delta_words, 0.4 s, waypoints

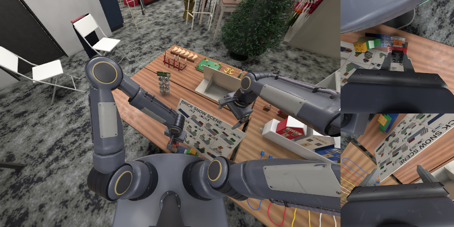R 280 483 281, 0 100 0, -32 0 95, 110. L 26 666 227, 0 100 0, -91 0 42, 30. Base. Head 0 58. Camera 835, 0 85 53, 100 0 0

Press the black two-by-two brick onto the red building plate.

L down 3 tipaway 0 close 30 E500499
